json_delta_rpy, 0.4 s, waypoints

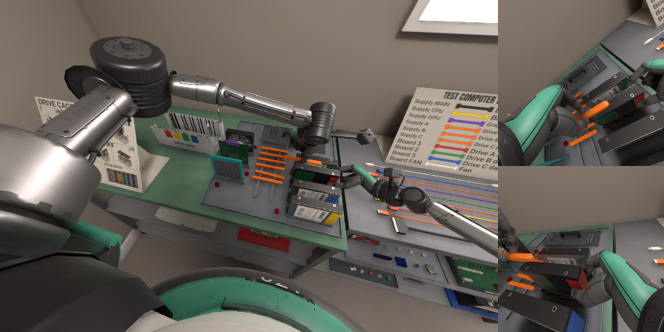R 497 -159 68, -2 77 -64, 100 2 -1, 20, tips 16 27 125, 25 61 126, 7 62 125, -10 43 56, -22 41 51. L 482 -39 164, -4 1 -100, -100 -6 4, 0, tips 15 -36 124, 16 -58 125, 7 -44 64, -10 -41 57, -22 -41 51. Base. Head 17 49. Camera 87 22 561, 61 19 -77, 28 -96 -1

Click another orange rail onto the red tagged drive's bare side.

{"right": {"position": {"x": 0.1, "y": 0.1, "z": 0.4}, "rotation": {"roll": -0.3, "pitch": 0.1, "yaw": 0.1}, "grip": 0.06, "thumb": {"thumb_x": 4.8, "thumb_y": 28.0, "thumb_z": -10.0}, "index": {"index_x": -3.7, "index_y": -15.9, "index_z": -5.8}, "middle": {"middle_x": -0.8, "middle_y": -11.2, "middle_z": -5.8}, "ring": {"ring_x": -0.1, "ring_y": -0.6, "ring_z": 0.2}, "little": {"little_x": 1.2, "little_y": -1.8, "little_z": 1.5}}, "left": {"position": {"x": 13.4, "y": -62.7, "z": -18.8}, "rotation": {"roll": -0.4, "pitch": -0.5, "yaw": -0.2}, "grip": 0.01, "thumb": {"thumb_x": 1.0, "thumb_y": -10.4, "thumb_z": -3.2}, "index": {"index_x": 1.3, "index_y": 9.8, "index_z": -3.3}, "middle": {"middle_x": 0.0, "middle_y": -1.0, "middle_z": -1.0}, "ring": {"ring_x": -0.6, "ring_y": -2.7, "ring_z": -1.6}, "little": {"little_x": 0.3, "little_y": 0.0, "little_z": -0.5}}, "base": {"forward": 0.0, "left": -0.1, "turn_left": 0.0}, "head": {"pan": 0.0, "tilt": -0.1}}
